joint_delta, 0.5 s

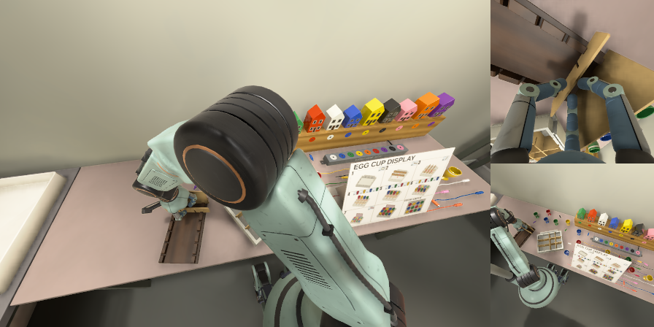R joints -50 33 101 -20 39 76, 332 384 66, 10 -3 -99, 98 -19 11, 22, tips 0 -18 146, 16 9 147, -17 10 146. Torso joints 246. Base. Camera 47 197 685, 59 -11 -80, -18 -98 0

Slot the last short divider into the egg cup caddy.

R502508500497492502484t500508500i491495500m507495500 B500500500
